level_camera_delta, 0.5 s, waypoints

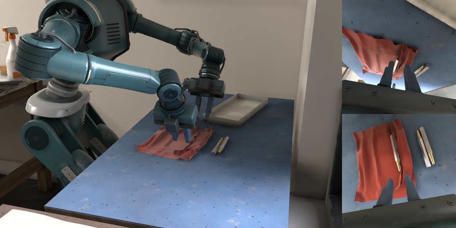R 33 422 1056, 19 84 50, 94 0 -35, 26. L 101 421 1230, -19 83 -53, 94 1 -33, 24. Base. Camera 475, 0 32 95, 100 -1 0

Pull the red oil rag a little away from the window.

R501531505485500505494 L498532494515500495496 B500500500
